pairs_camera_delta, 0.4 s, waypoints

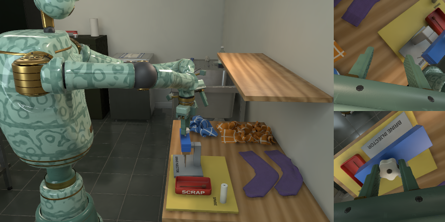R 79 81 1205, -1 94 35, 40 -32 86, 33. L 163 -28 1356, 34 92 -19, -82 20 -53, 56. Base. Camera 696, 0 -94 -35

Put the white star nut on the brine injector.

R: position x=+0 y=+8 z=+3 rotation rx=-0.4 ry=+27.0 rz=+10.1 grip=-33 | L: position x=+0 y=+0 z=+0 | base forward=+0 left=+0 turn_left=+0.0
